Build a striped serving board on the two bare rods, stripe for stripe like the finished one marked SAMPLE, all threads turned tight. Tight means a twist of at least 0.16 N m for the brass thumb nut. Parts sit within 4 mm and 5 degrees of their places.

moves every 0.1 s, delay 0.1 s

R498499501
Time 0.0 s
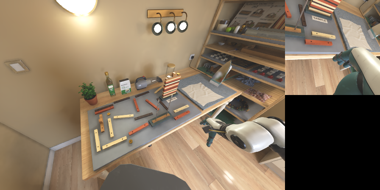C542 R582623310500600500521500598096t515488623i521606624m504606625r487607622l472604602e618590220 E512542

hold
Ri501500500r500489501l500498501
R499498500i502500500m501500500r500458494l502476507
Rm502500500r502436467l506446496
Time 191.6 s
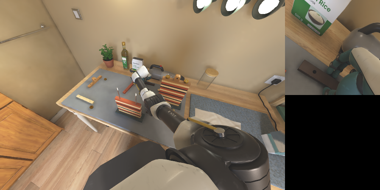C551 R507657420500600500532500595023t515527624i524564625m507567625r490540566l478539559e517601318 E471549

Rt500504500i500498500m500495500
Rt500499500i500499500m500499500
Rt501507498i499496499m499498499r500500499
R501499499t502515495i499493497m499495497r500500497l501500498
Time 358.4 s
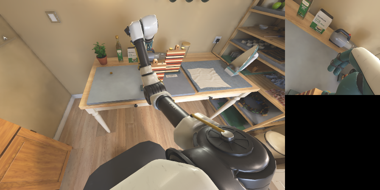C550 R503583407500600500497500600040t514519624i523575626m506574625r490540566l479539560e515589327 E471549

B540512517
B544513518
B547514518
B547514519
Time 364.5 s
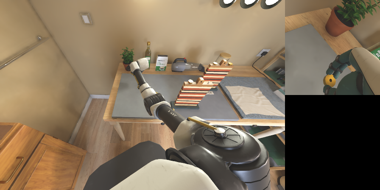C551 R491635417500600500463500593019t515530624i523564625m506565625r490542556l478542551e519601319 E471549

R503424484500463500500
R503425483499464500500
R503423483499464500500
R502425483499465500500
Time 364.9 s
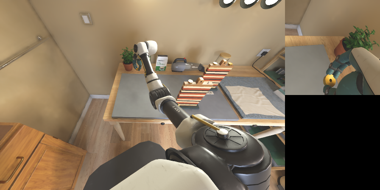C551 R492607412501600500425500566019t515530624i523564625m506565624r490543556l478542551e524590328 E471549

R502427484499466501500
R502436486499471501500
R502450489500478501500
R501469493500487500500
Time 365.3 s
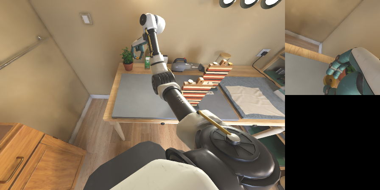C551 R493582406500600500405500530019t515530624i523564625m506565624r490543556l478542551e524572335 E471549

R501485496
hold
hold
hold
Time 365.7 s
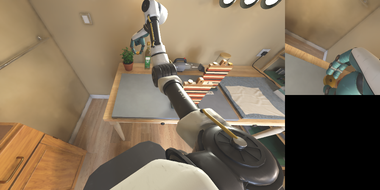C551 R493577405500600500402500522019t515530624i523564625m506565624r490543556l478542551e524568335 E471549

B500500499
B497499493
B491497480
B484494465
B478492451
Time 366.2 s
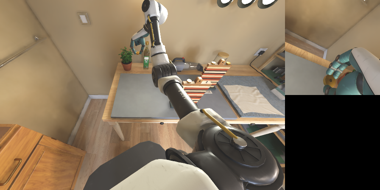C551 R494577405501600500403501522019t515530624i523564625m506565625r490543556l478542551e528569333 E471549

B473490439
B470490431
B467489426
B466489425
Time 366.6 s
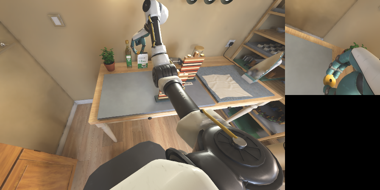C551 R494577405500600500403500522019t515530624i523564625m506565624r490543556l478542551e528569333 E471549

B467489425
B470490430
B473491437
B477492449
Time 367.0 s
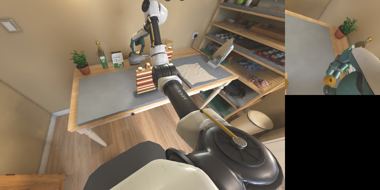C551 R493577406500600500403500522019t515530624i523564625m506565624r490543556l478542551e527568334 E471549

B483494462
B490496477
hold
hold
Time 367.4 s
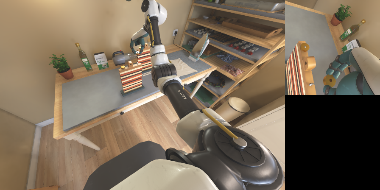C550 R493577406500600500403500522019t515530624i523564625m506565624r490543556l478542551e523568336 E471549

hold
hold
hold
hold
